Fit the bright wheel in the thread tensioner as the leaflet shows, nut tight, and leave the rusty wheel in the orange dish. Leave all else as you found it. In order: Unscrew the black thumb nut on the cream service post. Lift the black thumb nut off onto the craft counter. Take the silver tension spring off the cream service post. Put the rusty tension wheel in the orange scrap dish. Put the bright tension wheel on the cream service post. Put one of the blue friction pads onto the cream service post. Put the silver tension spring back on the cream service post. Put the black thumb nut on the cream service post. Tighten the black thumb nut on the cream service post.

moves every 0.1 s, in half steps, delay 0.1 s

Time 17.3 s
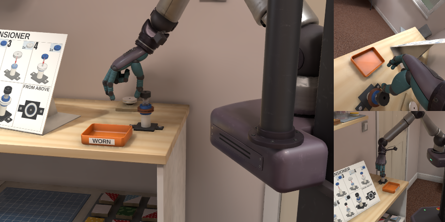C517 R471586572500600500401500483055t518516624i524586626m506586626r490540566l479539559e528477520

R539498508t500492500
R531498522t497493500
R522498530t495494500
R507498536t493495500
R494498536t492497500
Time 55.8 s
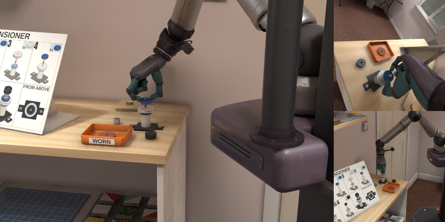C517 R484593577497600503409498458017t517524607i517567608m506545565r490542558l478541553e525483526

R503514500
R503528500
R501532498
R501526498
hold
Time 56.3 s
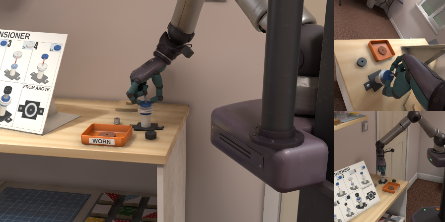C517 R484596577497600503409498459017t517524607i517567608m506544567r490542560l479540555e524485527

R504508498
hold
hold
Rt500501500i500498500
R504504498500498500500t500500501i500499500
Rt500498500i500502500
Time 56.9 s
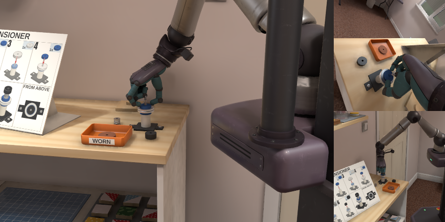C517 R484597577496600503409498459017t516524607i517567607m506544567r490542560l479540555e524486528

R504498498t499495500i499504500
R504478498t499492501i499509501m500500502r500500501l500500501
R501448498t499495500m500500503r500499503l500499502
R494414501m500500503r500498503l500498503
R483394505t501500499m500500506r500499503
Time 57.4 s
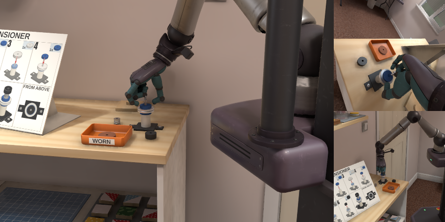C517 R484595577497600503409498458028t516517607i516575608m506544569r490541561l478540556e524485527

R463410511m500500504r500500502l500500502
R448440517m500500503r500500502l501500502
R456472516r500500502
R473490509
hold
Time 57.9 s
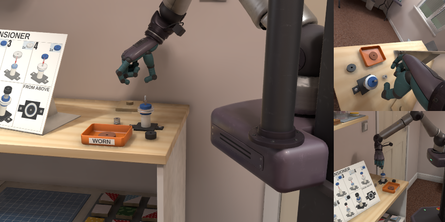C517 R476580579497600503409498458028t516517607i516577608m506544574r490540566l479539559e523481522

hold
hold
hold
R503498500t500499504i500503506m500500505
Rt503492512i501512514m499505522
Rt500482517i502522516m498528544
